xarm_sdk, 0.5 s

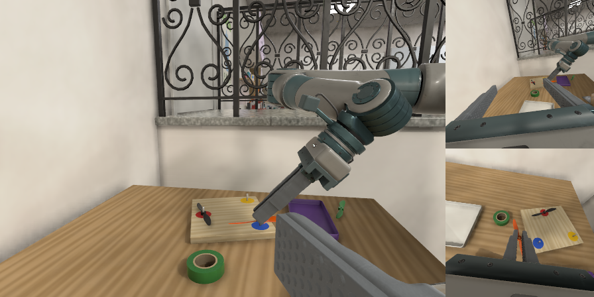R 574 -45 77, 67 -8 -73, -12 -99 0, 12. L 652 323 227, 29 -95 -7, -96 -29 -5, 128. Camera 606 381 277, 9 -98 -18, -100 -9 -1
right.set_servo_cartesian([573.5, -45.4, 77.2, -180.0, -42.7, -7.2])
right.set_gripper_position(77)
left.set_servo_cartesian([652.2, 322.7, 226.6, -146.6, -85.2, -106.3])
left.set_gripper_position(850)

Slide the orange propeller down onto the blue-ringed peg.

right.set_servo_cartesian([572.2, -82.1, 71.5, -180.0, -42.7, -7.1])
right.set_gripper_position(0)
left.set_servo_cartesian([652.1, 322.7, 226.7, -146.0, -85.2, -106.9])
